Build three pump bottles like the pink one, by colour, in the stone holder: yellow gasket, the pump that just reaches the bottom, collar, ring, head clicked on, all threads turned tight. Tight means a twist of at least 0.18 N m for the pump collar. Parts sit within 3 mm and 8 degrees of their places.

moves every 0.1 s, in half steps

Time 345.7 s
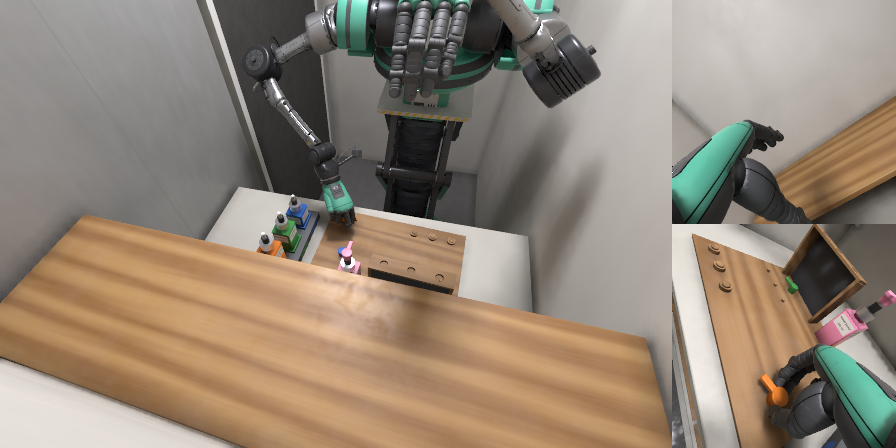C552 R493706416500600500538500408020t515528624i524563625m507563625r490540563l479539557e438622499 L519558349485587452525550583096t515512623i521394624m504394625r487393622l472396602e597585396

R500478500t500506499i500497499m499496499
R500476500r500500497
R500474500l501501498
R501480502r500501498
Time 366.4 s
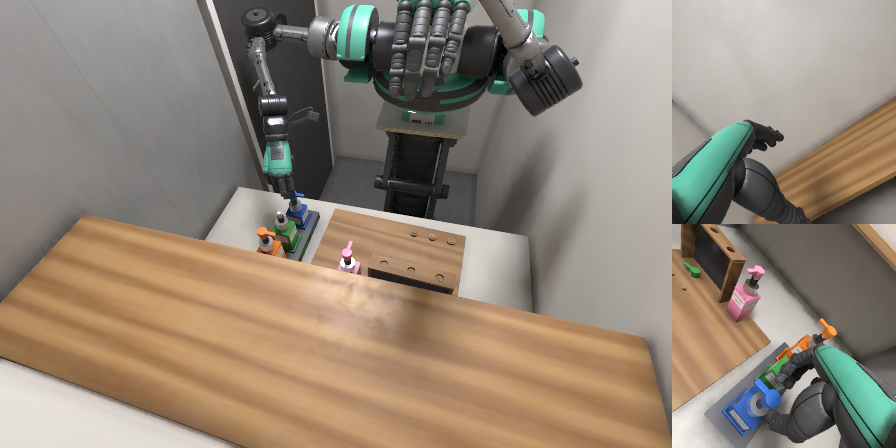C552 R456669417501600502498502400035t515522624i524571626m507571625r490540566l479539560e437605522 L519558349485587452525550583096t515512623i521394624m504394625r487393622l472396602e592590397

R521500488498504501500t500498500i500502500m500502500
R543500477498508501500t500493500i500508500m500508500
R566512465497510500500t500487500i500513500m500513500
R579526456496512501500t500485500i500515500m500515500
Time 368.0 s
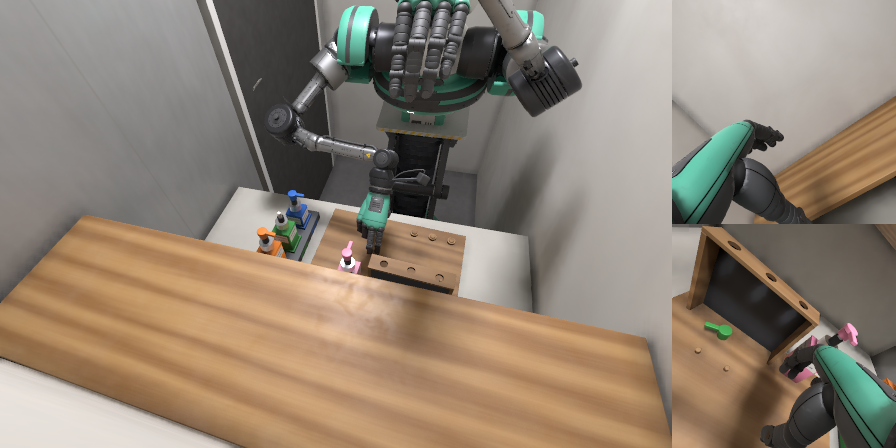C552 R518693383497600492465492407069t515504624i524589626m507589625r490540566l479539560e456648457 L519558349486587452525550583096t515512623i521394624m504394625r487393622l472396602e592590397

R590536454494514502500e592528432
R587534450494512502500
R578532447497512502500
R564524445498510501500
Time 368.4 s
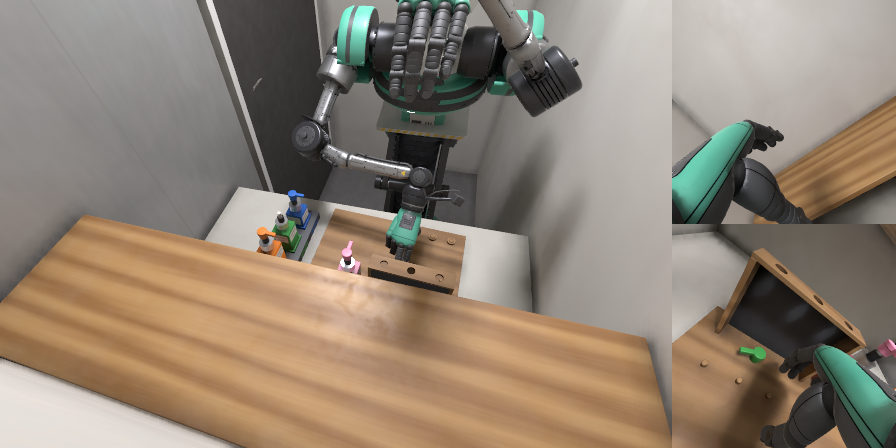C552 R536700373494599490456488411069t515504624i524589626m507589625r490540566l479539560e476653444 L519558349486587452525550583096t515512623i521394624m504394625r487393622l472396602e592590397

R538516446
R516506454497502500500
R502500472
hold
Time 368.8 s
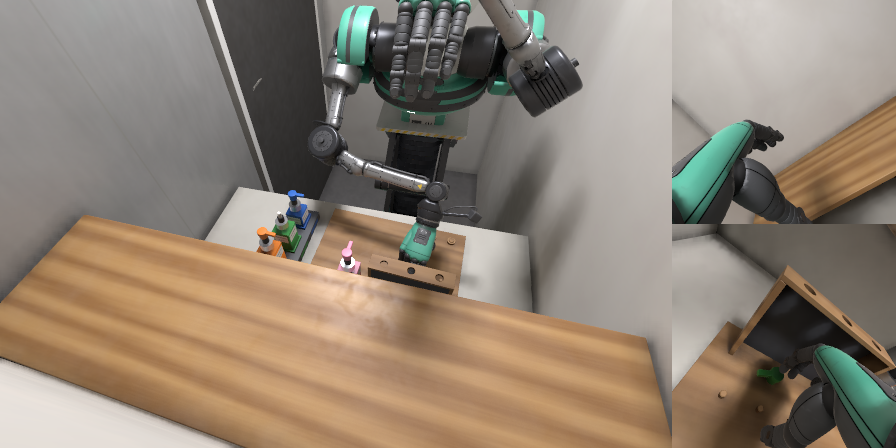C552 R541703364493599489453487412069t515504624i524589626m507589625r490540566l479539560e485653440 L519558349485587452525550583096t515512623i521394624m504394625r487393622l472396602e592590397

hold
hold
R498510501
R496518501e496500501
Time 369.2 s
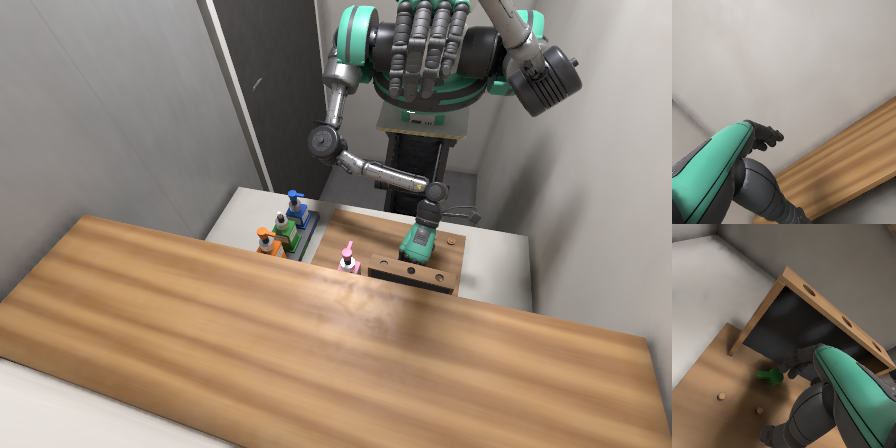C552 R541702363494599489454487412069t515504624i524589626m507589625r490540566l479539560e485653440 L519558349485587452525550583096t515512623i521394624m504394625r487393622l472396602e592590397

R496520501
R498514501
R500506507
R499506513
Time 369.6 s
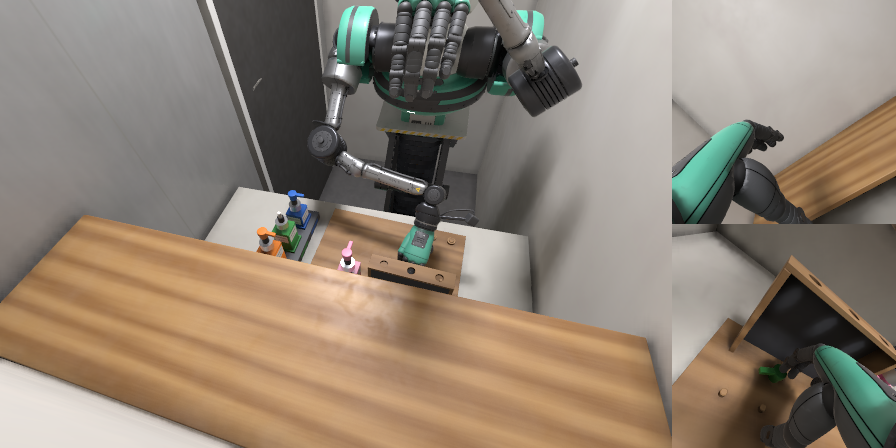C552 R540706364494599488454487412070t515504624i524590626m507589625r490540566l479539560e484654440 L519558349485587452525550583096t515512623i521394624m504394625r487393622l472396602e592590397

R499504520i500499500
R500504527
R499504533i499497500
R499502533
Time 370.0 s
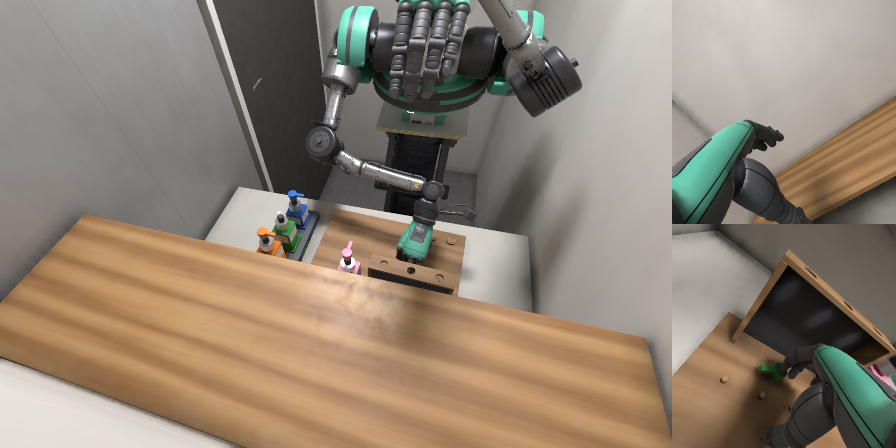C552 R540706367494599488454486412071t515504624i524592625m507589625r490540566l479539560e482655442 L519558349485587452525550583096t515512623i521394624m504394625r487393622l472396602e592590397

R499502533i499496500
R499502533i500496500
R500504532i500496500
R500504532
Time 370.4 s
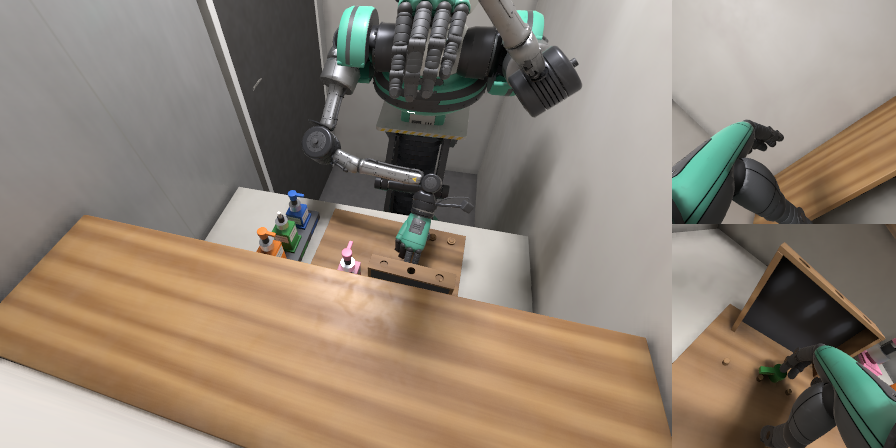C552 R540706374494599488454486412070t515504624i524590625m507589625r490540566l479539560e480656444 L519558349485587452525550583096t515512623i521394624m504394625r487393622l472396602e592590397

R499504526
R498502518e494498502
R500498510i499496500
R501492504i499496501
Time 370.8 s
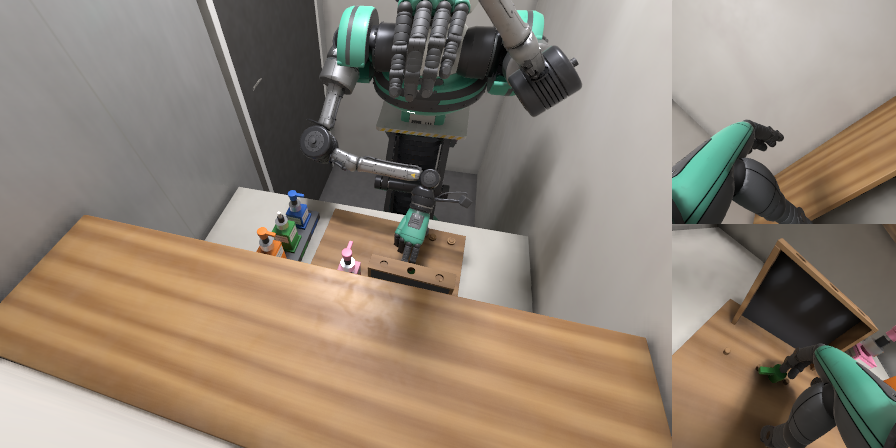C552 R540706378494599488454486412069t515504624i524589625m507589625r490540566l479539560e478656445 L519558349485587452525550583096t515512623i521394624m504394625r487393622l472396602e592590397

R501478502
R500466500i500501500
R500474500i501502500
R500490500i501503500
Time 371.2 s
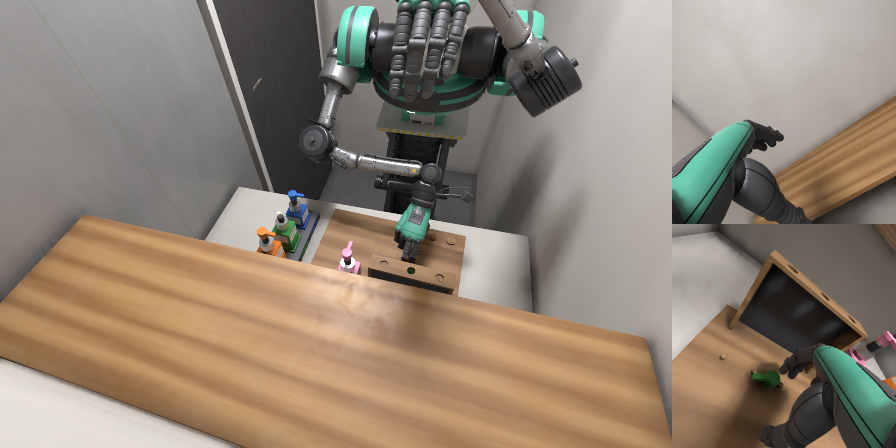C552 R540701378494599489454487412069t515504624i523587625m507589625r490540566l479539560e478655445 L519558349485587452525550583096t515512623i521394624m504394625r487393622l472396602e592590397

hold
hold
R493486480508500497500t500503500i500499500m500497500
R489474461513500494500t500508500i500493500m500492500
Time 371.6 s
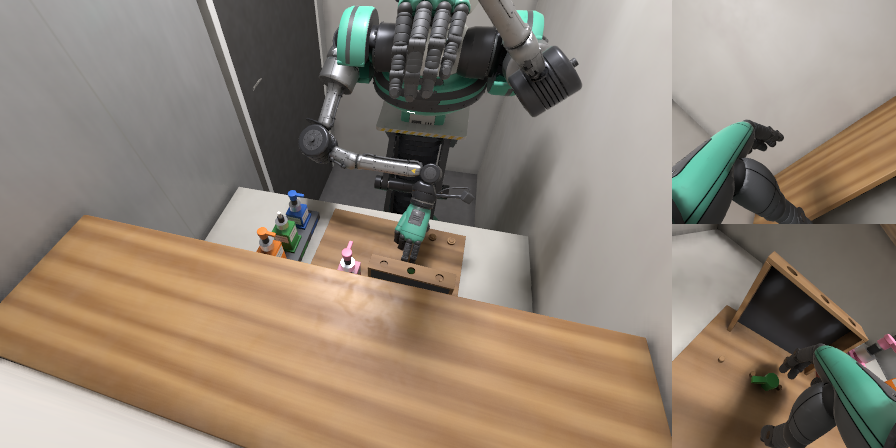C552 R539699376495600492453491412067t515506624i524589626m507587625r490540566l479539560e478655444 L519558349485587452525550583096t515512623i521394624m504394625r487393622l472396602e592590397

R487478450514500492500t500512500i500490500m500488500
R488494455514500492500t500511500i500490500m500488500e506482484
R492502471t500510500i500489500m500490500
R496500488503500498500t500508500i500494500m500495500
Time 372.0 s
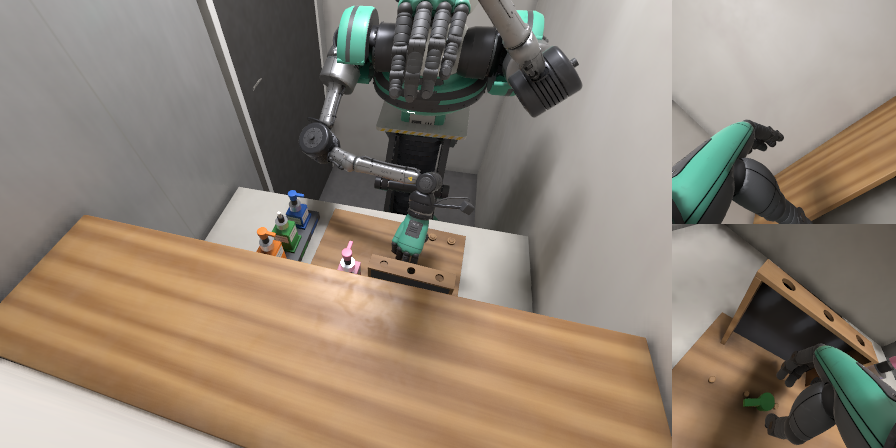C552 R537698369499600500453500412041t515519625i524575626m507573625r490540566l479539560e479651441 L519558349485587452525550583096t515512623i521394624m504394625r487393622l472396602e592590397

Rt500502500i500494500m500497500
Rt500503500m500498500
Rt500506499i499494499m499495499r500500499l500500499
Rt500501500i500499500m500499500r499500500l501500500
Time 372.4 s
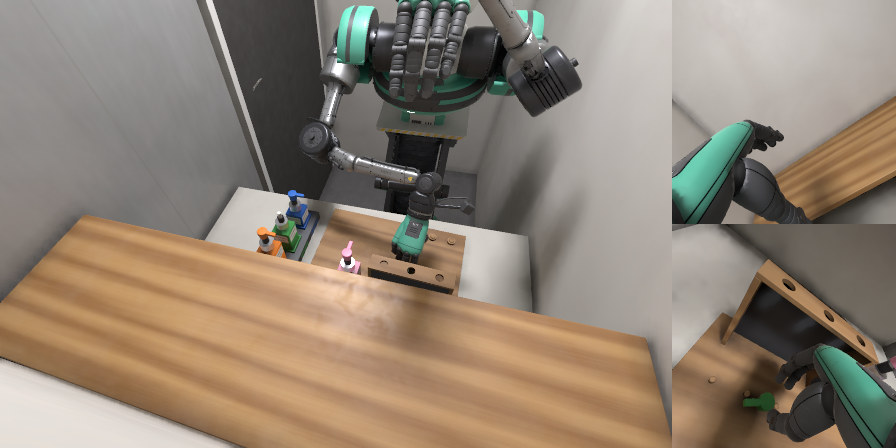C552 R537698369500600500453500412030t515524624i523570625m506569625r490540565l479539559e479651441 L519558349485587452525550583096t515512623i521394624m504394625r487393622l472396602e592590397

Rt499500500r500500501
Rt500498500r500500501l500500501
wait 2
R500514500
R500526500
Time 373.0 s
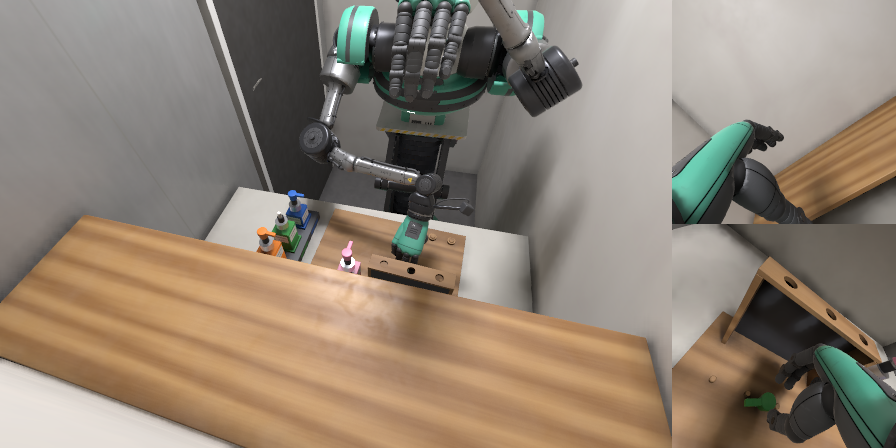C552 R537699369500600500453500412033t515523624i524571626m507570625r490540566l478539560e480652441 L519558349485587452525550583096t515512623i521394624m504394625r487393622l472396602e592590397

R501522502
hold
R500500500
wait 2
R498508501
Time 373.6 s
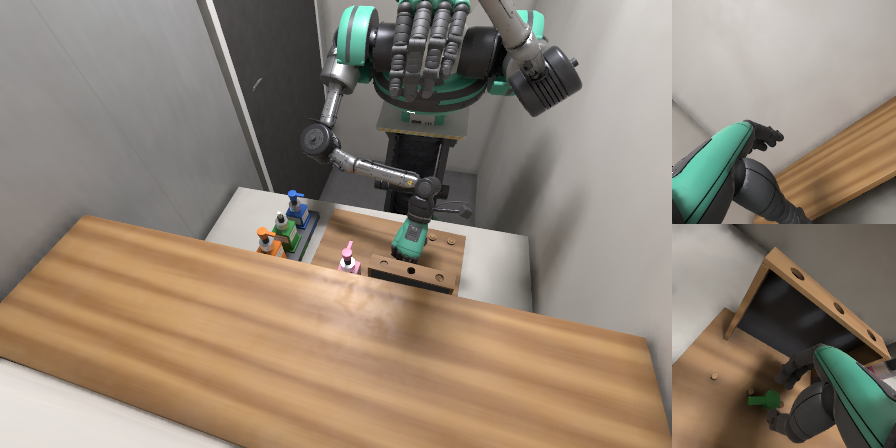C552 R537702369499600500453500412033t515523624i524571626m507570625r490540566l478539560e480653442 L519558349485587452525550583096t515512623i521394624m504394625r487393622l472396602e592590397

R497516500
R500522500
R500522500
R501518502
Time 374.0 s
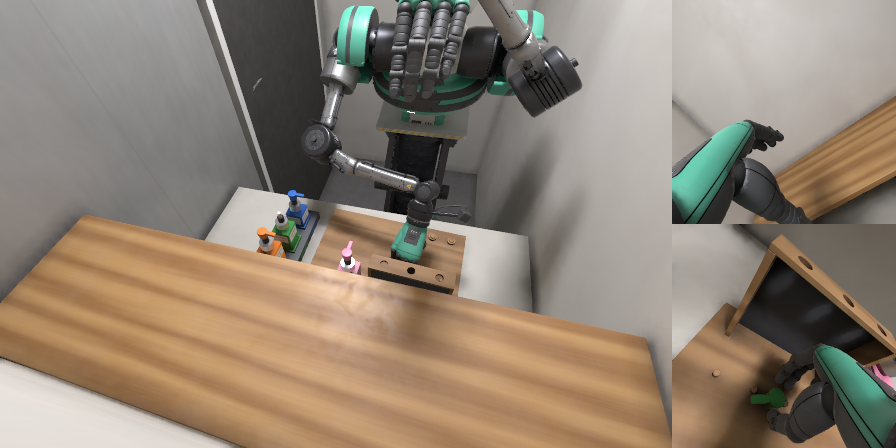C552 R537705369499600500453500412033t515523624i524571626m507571625r490540566l478539560e480654442 L519558349485587452525550583096t515512623i521394624m504394625r487393622l472396602e592590397

R500512500
R500506500
R500502500
hold
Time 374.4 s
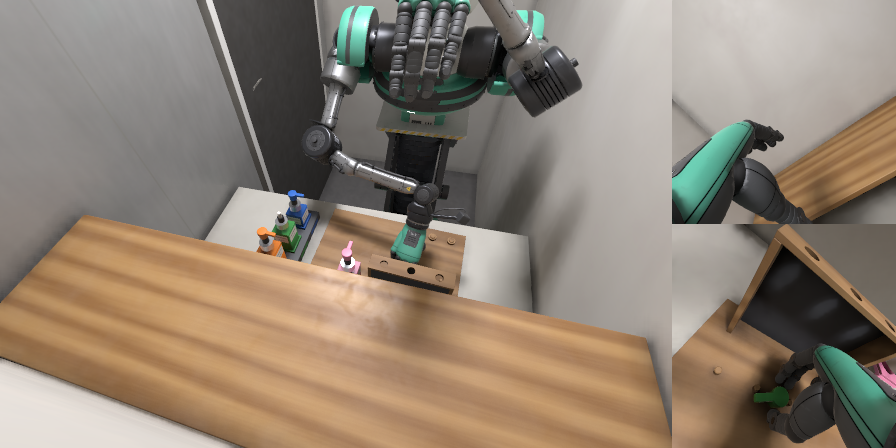C552 R537707369499600500453500412033t515523624i524571626m507571625r490540566l478539560e481655443 L519558349485587452525550583096t515512623i521394624m504394625r487393622l472396602e592590397

Rt500502500i500496499m500498500
Rt500505500i500493499m500495500
Ri500494500
Rt500504500i500496500m500495500
Rt500503500i500496500m500495500
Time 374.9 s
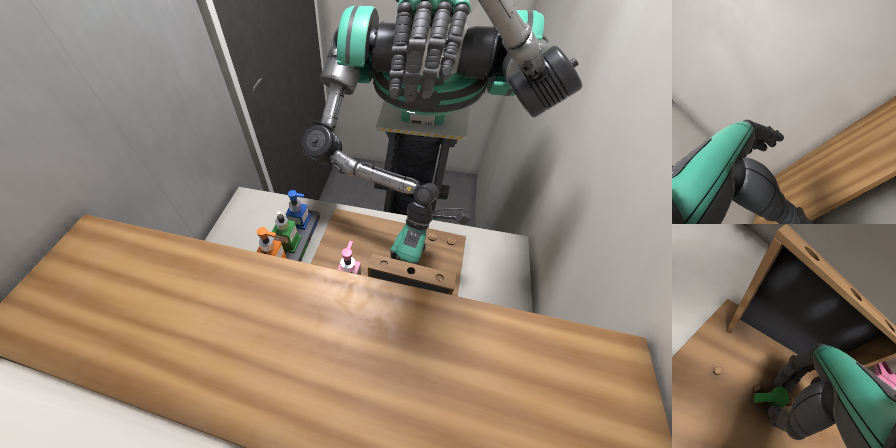C552 R537707369499600500453500412023t515527624i524565625m507565625r490540566l478539560e481655443 L519558349485587452525550583096t515512623i521394624m504394625r487393622l472396602e592590397

Rt500503500i500495500m500495500
Rt500499500i500495500m500498500
Rt500504499i499499499r500500499l501500499
Rt501509498i499499499m499498499r500500497l501500497
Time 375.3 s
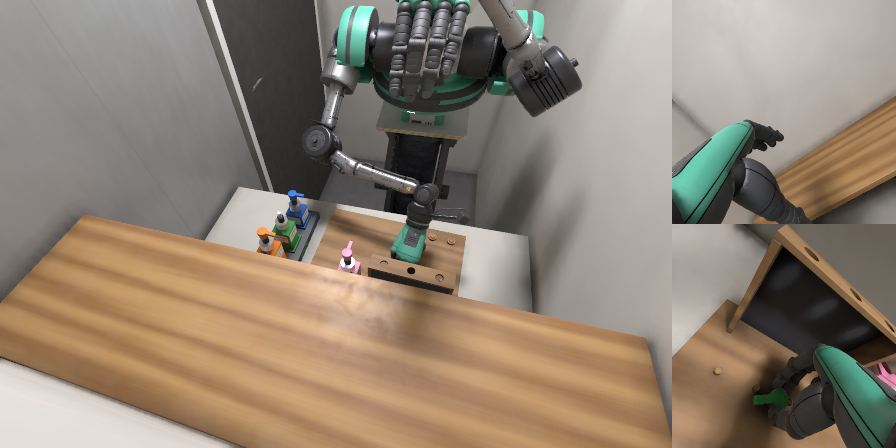C552 R537707369499600500453500412021t515526625i524561626m507563626r490540566l478539560e481655443 L519558349485587452525550583096t515512623i521394624m504394625r487393622l472396602e592590397

Rt501511498i499499499
Ri499496499m500496498r500500497
R500494500i499495499m500495498r500500497l501500497
R500488500r500500497
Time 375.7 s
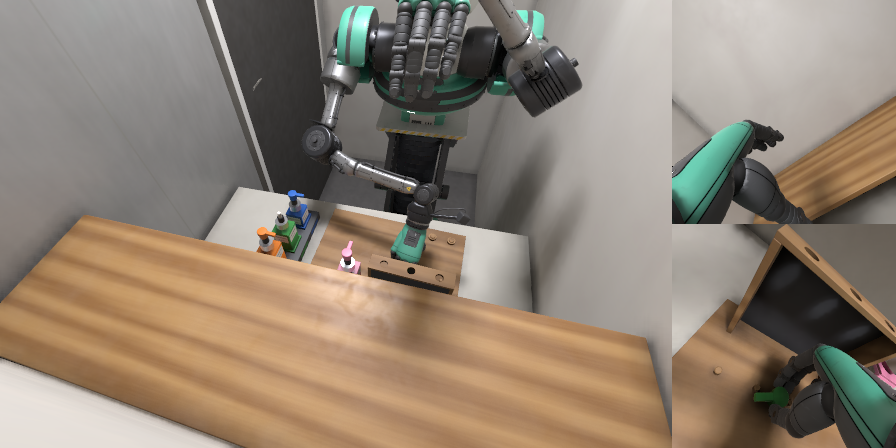C552 R537707369499600500453500412019t515529624i523563625m506563625r490540563l479539557e481655443 L519558349485587452525550583096t515512623i521394624m504394625r487393622l472396602e592590397

R500480500t500508498r500500497
R500478500r500500497l500500498
R500476500
R500476500r500501497l500500498
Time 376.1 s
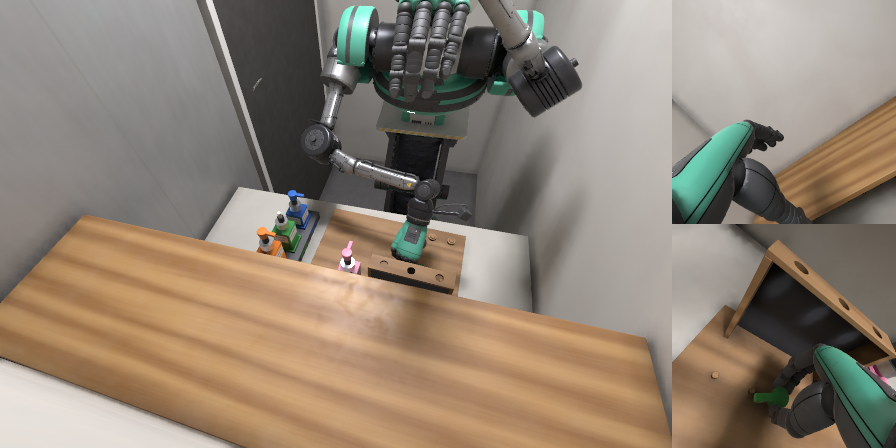C552 R537703369499600500453500412019t515529624i523563626m506563625r490540559l479540554e480654442 L519558349485587452525550583096t515512623i521394624m504394625r487393622l472396602e592590397

R501484502
hold
Rr499501499l500501499
hold
R498498504
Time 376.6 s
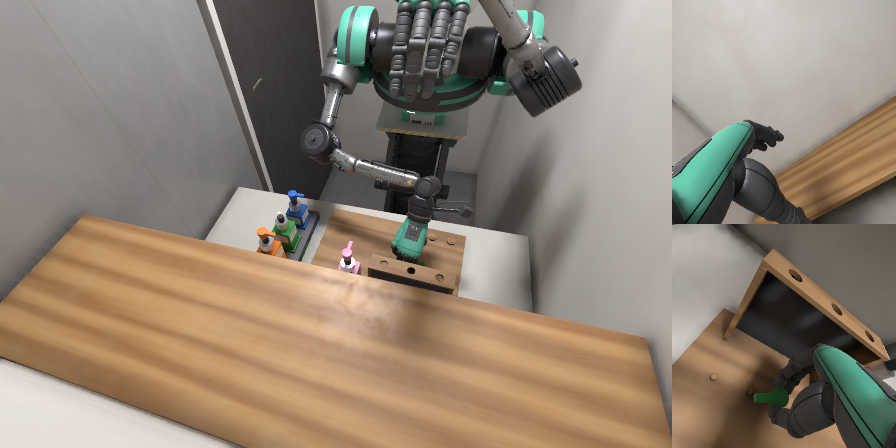C552 R537701369499600500453500412019t515529624i523563626m506563625r490541557l478540552e480653442 L519558349485587452525550583096t515512623i521394624m504394625r487393622l472396602e592590397

R495488521r500502499l500501499e483494504
R487476544500502500500e469494512
R467466560500504500500
R445460568500508500500
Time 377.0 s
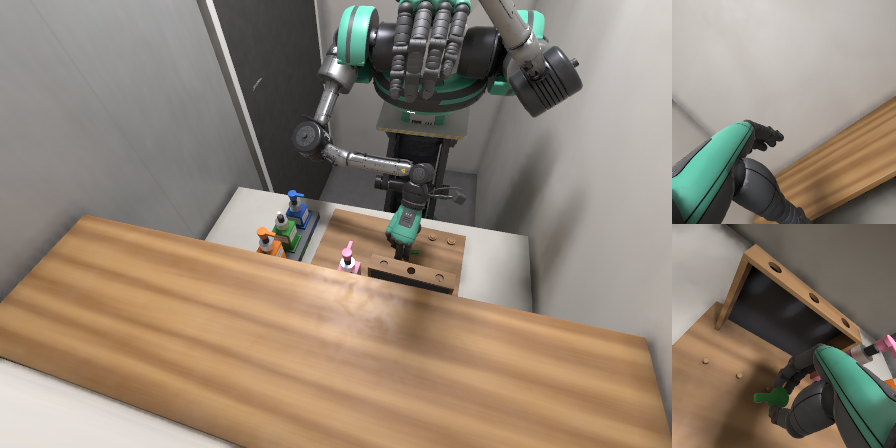C552 R533696378500600500452500412019t515529624i523563626m506563625r490543556l478541551e474652445 L519558349485587452525550583096t515512623i521394624m504394625r487393622l472396602e592590397

R429458570501510502500
R424456569503510500500
R420456559503510500500e430478550
R415454546503510500500e431470549
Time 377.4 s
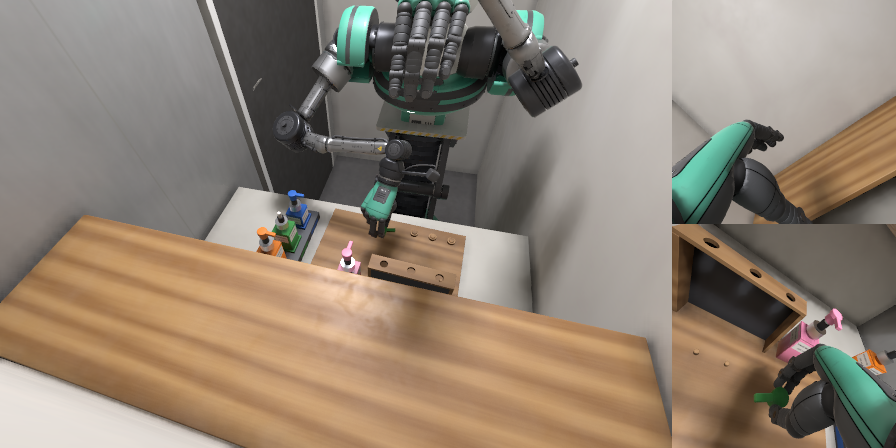C552 R519688390500600500446500416019t515529624i523563626m506563625r490543556l478541551e460650455 L519558349485587452525550583096t515512623i521394624m504394625r487393622l472396602e592590397

R406454523503510500500e438464547
R401456502503510500500e445464547
R400456490503510500500e452462544
R400456487502510499500e457460540
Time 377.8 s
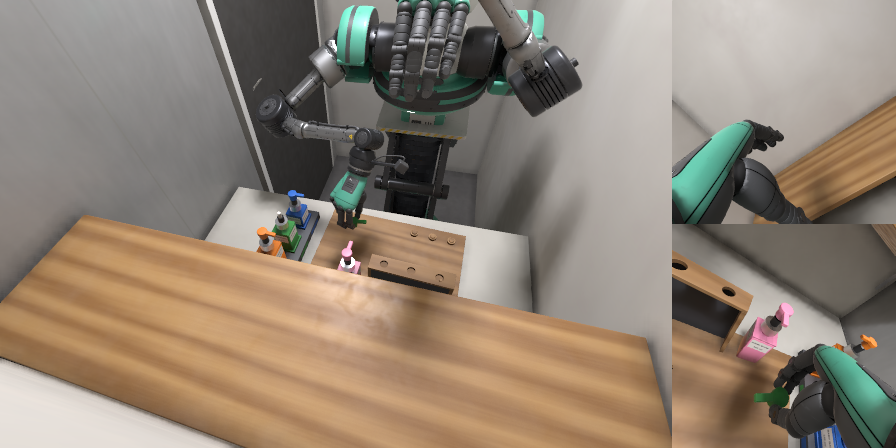C552 R499679392500600501440501420019t515529624i523563626m506563625r490543556l478541551e448643464 L519558349485587452525550583096t515512623i521394624m504394625r487393622l472396602e592590397

R399456488500512500500
R399456488501512502500
R401454494501510502500
R402454503501510502500
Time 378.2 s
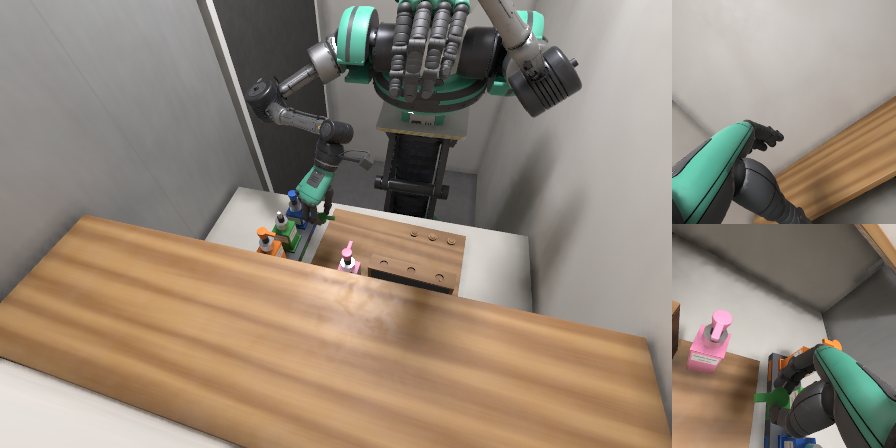C552 R476669390500600502434502425019t515529624i523563626m506563625r490543556l478541551e441635473 L519558349485587452525550583096t515512623i521394624m504394625r487393622l472396602e592590397

R402454513500510500500
R403452519502510499500
R407456524502508499500
R416464523500508500500e483460552
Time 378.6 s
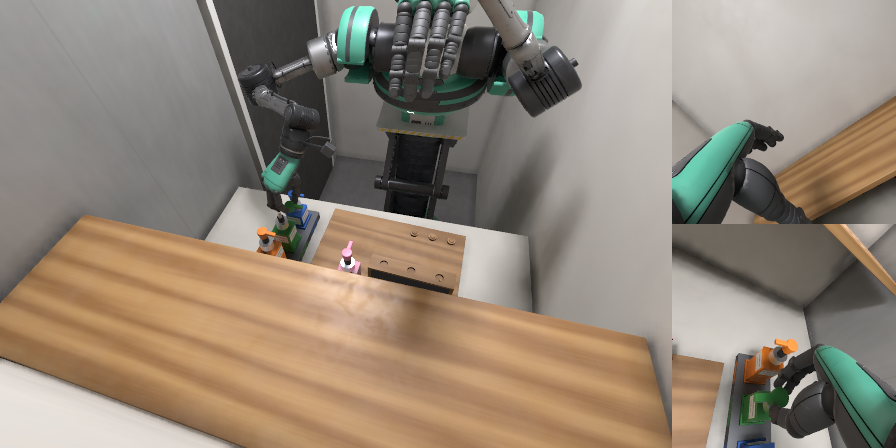C552 R459660393501600503430503429019t515529624i523563626m506563625r490543556l478541551e436628484 L519558349485587452525550583096t515512623i521394624m504394625r487393622l472396602e592590397

R437490518501506502500t499508498m500496499
R461510511501504502500
R482516506
R494508502500502500500
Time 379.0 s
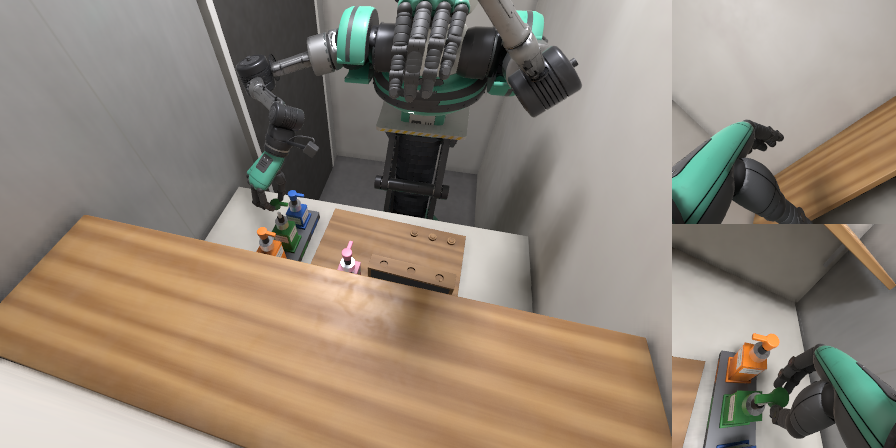C552 R449660396501600503427503431019t514529624i523563626m506563626r490543556l478541551e434624490 L519558349485587452525550583096t515512623i521394624m504394625r487393622l472396602e592590397

hold
hold
R503510498500504503500
R505518497499508506500
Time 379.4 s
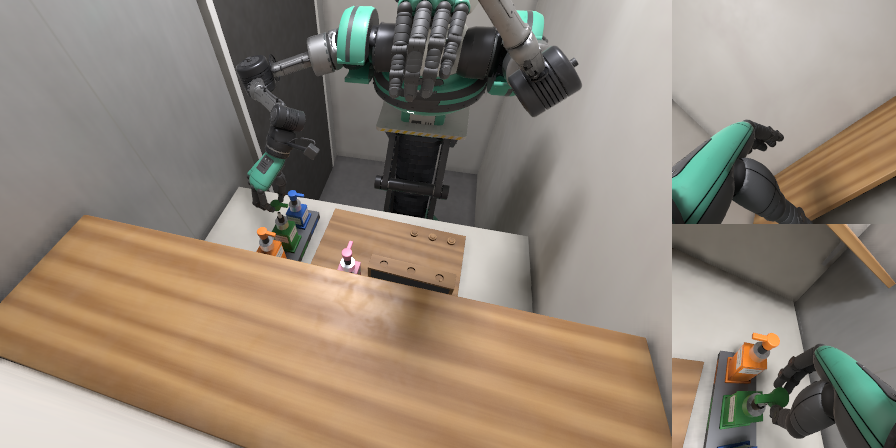C552 R449662396500600503426502433019t514529624i523562626m506563626r490543556l478541551e434625489 L519558349485587452525550583096t515512623i521394624m504394625r487393622l472396602e592590397

R505522497501508504500
R503518500
R500518500
R501516502
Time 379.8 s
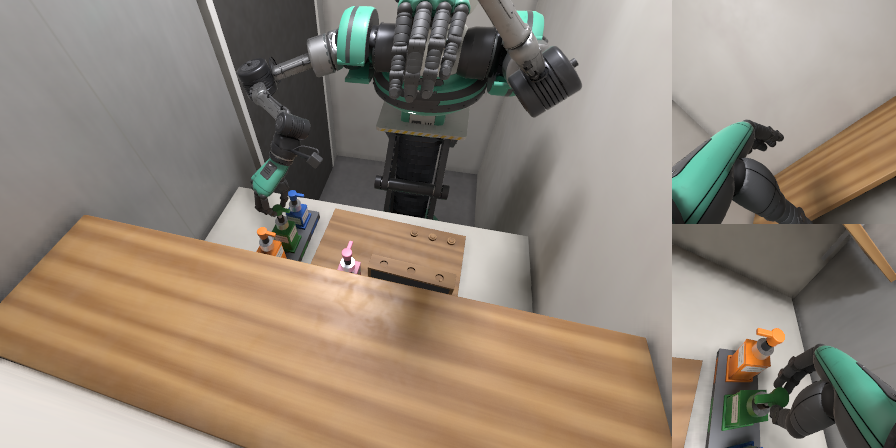C552 R450666395498600503424501435019t514529624i523562626m506563626r490543556l478541551e435626488 L519558349485587452525550583096t515512623i521394624m504394625r487393622l472396602e592590397

R501510502t502508498m500495498
hold
hold
hold
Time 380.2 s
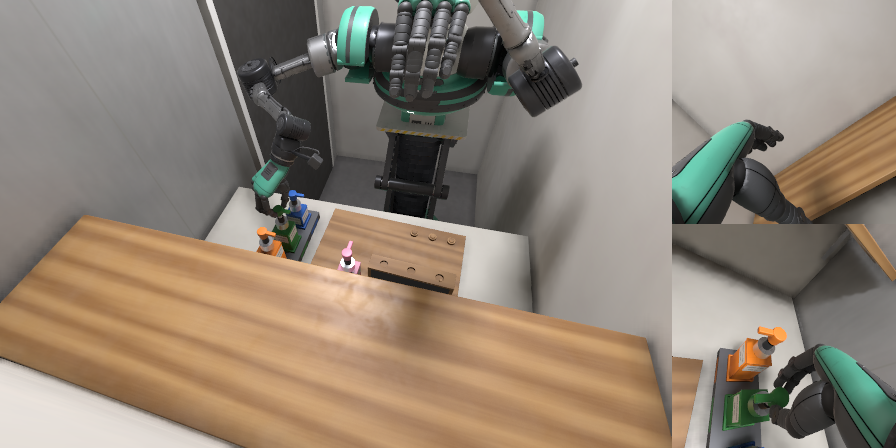C552 R450666395498600503424501435019t515529624i523562626m506563625r490543556l478541551e435627488 L519558349485587452525550583096t515512623i521394624m504394625r487393622l472396602e592590397

R500508500t501511497i499494498m500494498
R500514500t502522493i499489496m499490496r500500501l501500501
R500520500t504532487i498484494m499484493
R500524500t504532487
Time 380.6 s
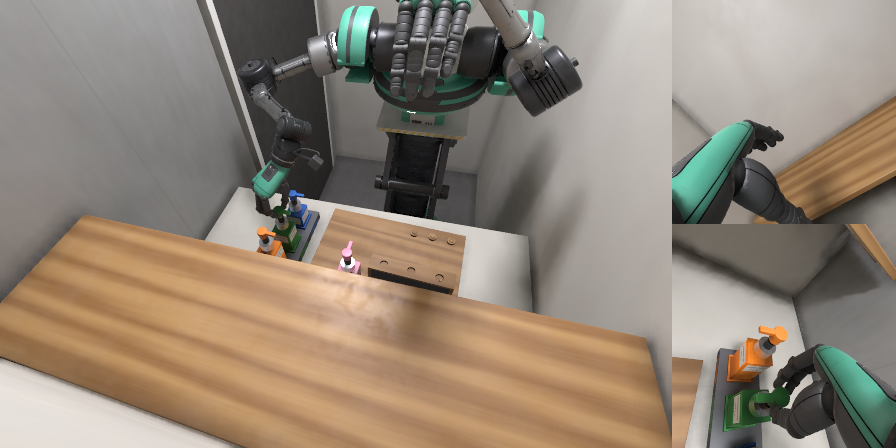C552 R450667395498600503424500435017t515529624i524561625m506562625r490543557l479541552e435627488 L519558349485587452525550583096t515512623i521394624m504394625r487393622l472396602e592590397

R498526501t504532487i497484494r500500499
R498530501m500485493l500500499
R498534501
R498538501
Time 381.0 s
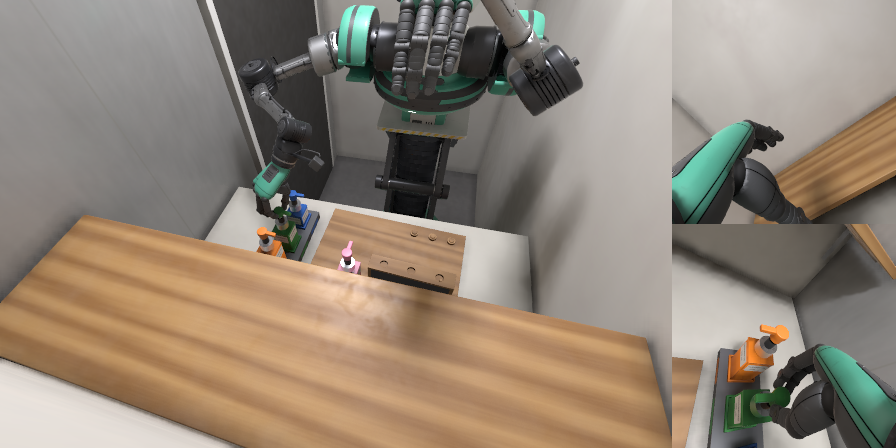C552 R450668395498600502424499435017t514529624i524561625m506561624r490542556l478541551e435627489 L520558350485586452525550583096t515512623i521394624m504394625r487393622l472396602e592590397

R498538501
hold
hold
hold
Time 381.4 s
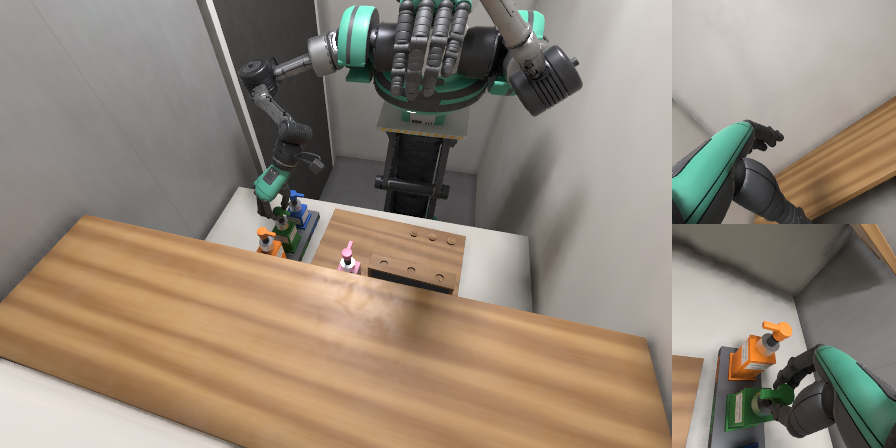C552 R450670395498600502424500435012t514533623i524559624m506560623r490542556l478541551e435628489 L520558349485587452525550583096t515512623i521394624m504394625r487393622l472396602e592590397

R500512500t504528488i498488495m499488495
R499506498t503521493i498491497m500491497
R499504498t501507498i499497499m500497499
Rt500499500i500501500m501500500
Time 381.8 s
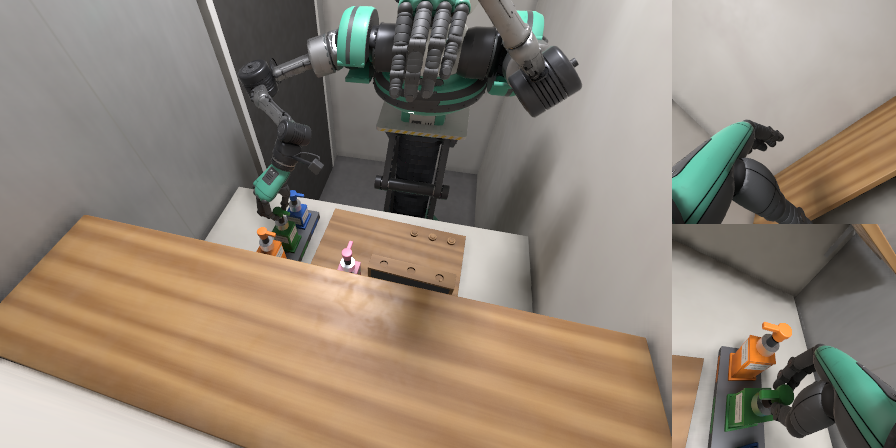C552 R450670395498600503424501435013t514532623i524559624m506560624r490542556l478541551e435628488 L519558349485587452525550583096t515512623i521394624m504394625r487393622l472396602e592590397

Rt500499500i500501500m500501500
Rt500499500i500502500m500502500
Rt500499500i500502500m500503500
Rt500495500i500507500m500507500r500499501l500499501
